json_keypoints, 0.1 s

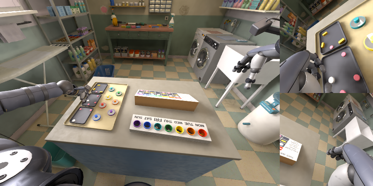R 567 -222 339, 0 0 -100, 100 0 0, 96, tips 15 -12 123, 21 106 124, 4 106 125, -13 107 122, -28 104 102. L 483 560 28, 0 0 -100, -90 -43 0, 14, tips 17 -27 107, 18 -67 108, 7 -44 74, -10 -40 66, -21 -39 60. Base. Head 20 42. Camera 129 28 553, 70 25 -67, 34 -94 0
{"right": {"points": [567.5, -221.8, 459.3, 509.4, -221.8, 339.3, 625.4, -221.8, 339.2], "thumb": [14.9, -12.0, 123.1], "index": [21.1, 105.6, 124.2], "middle": [3.9, 106.3, 125.3], "ring": [-12.5, 106.7, 121.6], "little": [-28.2, 104.3, 102.2]}, "left": {"points": [482.2, 560.1, 148.2, 467.5, 552.5, 28.2, 498.0, 567.0, 28.3], "thumb": [17.3, -26.6, 106.6], "index": [17.6, -66.9, 107.7], "middle": [6.5, -43.8, 74.2], "ring": [-9.7, -40.3, 66.1], "little": [-21.4, -39.0, 59.6]}, "base": [0.0, 0.0, 0.000], "head": [0.347, 0.736]}

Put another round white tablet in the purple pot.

{"right": {"points": [567.7, -221.7, 459.2, 509.6, -221.7, 339.3, 625.6, -221.7, 339.2]}, "left": {"points": [482.3, 560.2, 136.0, 467.6, 552.5, 16.0, 498.2, 567.1, 16.1], "thumb": [17.5, -27.2, 106.8], "index": [17.6, -67.0, 107.7], "middle": [6.5, -43.8, 74.3], "ring": [-9.7, -40.4, 65.9], "little": [-21.0, -39.3, 58.9]}, "base": [0.1, 0.0, 0.000]}
